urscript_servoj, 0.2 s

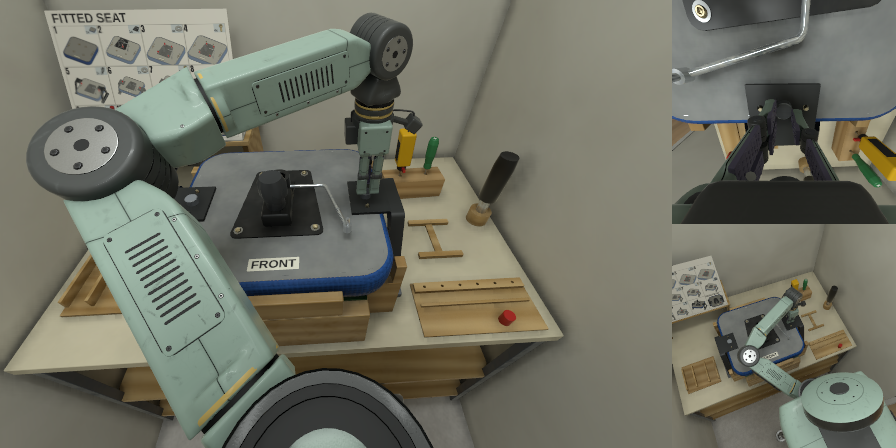R joints -45 112 76 104 67 95 27, 684 -101 972, 5 -2 -100, 100 -1 5, 19. Torso joints 598. Base. Head -4 47. Camera 236 -5 1327, 68 -5 -73, -7 -100 0
servoj([-0.7776, 1.9507, 1.3303, 1.8163, 1.1742, 1.6576, 0.4700])
rq_move(215)
set_torso([0.598])
set_base([0.000, 0.000, 0.0000])
set_head([-0.0693, 0.8196])

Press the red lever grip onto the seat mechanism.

servoj([-0.7431, 1.9827, 1.3045, 1.8096, 1.1307, 1.6785, 0.4264])
rq_move(176)
